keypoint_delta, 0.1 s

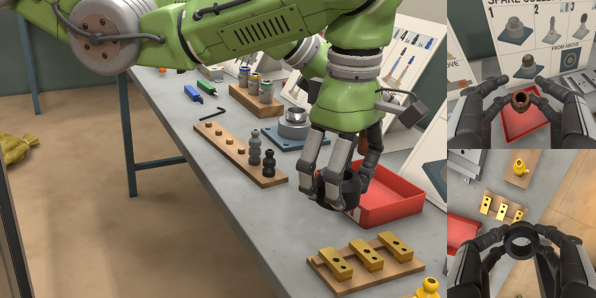R 146 308 525, -1 100 0, -68 0 -73, 38, tips 19 -26 145, 18 27 146, -18 28 146, -18 -27 146. L 255 276 741, 82 57 4, 5 0 -100, 42, tips 18 29 146, 18 -29 147, -18 -21 147, -18 20 146. Base. Camera 456, 0 43 90, 100 0 0

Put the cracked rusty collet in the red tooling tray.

R500499500489500490510500512t499530487i503456477m503455476r503544477 L502543494498498484505499493t500500500i500500500m500517494r500483494 B500500500
